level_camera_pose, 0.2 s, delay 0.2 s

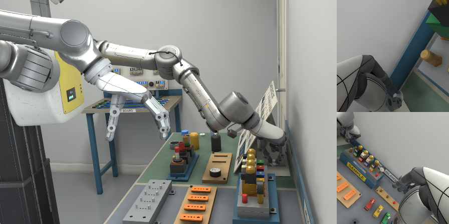R -90 229 760, 0 100 0, 100 0 -8, 104, tips 9 -10 133, 25 112 135, 7 113 135, -11 113 131. L 312 455 1091, 16 93 34, -91 1 42, 1, tips 16 -38 134, 17 -61 135, 7 -48 73, -11 -44 64. Base. Camera 535, -2 24 97, 100 8 0
R477557440500600500600500492104t500500500i500500500m500500500r500500500 L578614523516593534409501542001t500500500i500500500m500500500r500500500 B500500500

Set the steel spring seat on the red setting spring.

L567599526509593537403500522000t501485495i503514495m500500495r500499497
